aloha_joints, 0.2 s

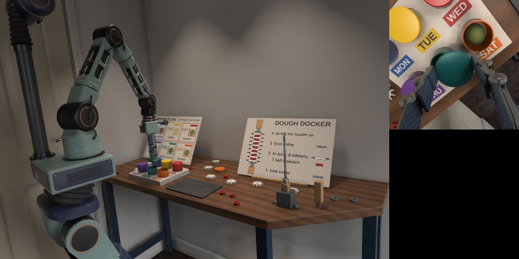R joints -21 29 0 120 0 31 41, 417 144 124, 0 -1 -100, -34 -94 1, 56. Torso joints 392. Base. Camera -298 -1020 472, 65 74 -17, 74 -66 -8
[-0.368, 0.502, -0.008, 2.095, -0.008, 0.546, 0.718, 0.40, 0.392, 0.000, 0.000, 0.000]

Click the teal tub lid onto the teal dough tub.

[-0.407, 0.527, -0.002, 2.075, -0.001, 0.538, 0.756, 0.33, 0.392, 0.000, 0.000, 0.000]
